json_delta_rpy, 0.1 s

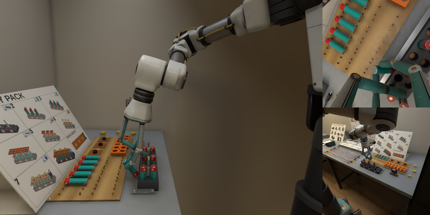R 469 -206 65, 24 0 -97, -97 -1 -24, 43, tips 0 53 154, 13 6 201, -14 7 202. Base. Camera 405 304 351, -8 -98 -21, -100 7 5

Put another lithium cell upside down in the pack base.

{"arm": {"position": {"x": -3.0, "y": 0.0, "z": 1.9}, "rotation": {"roll": 0.0, "pitch": 4.4, "yaw": 0.0}, "grip": 0.16}}
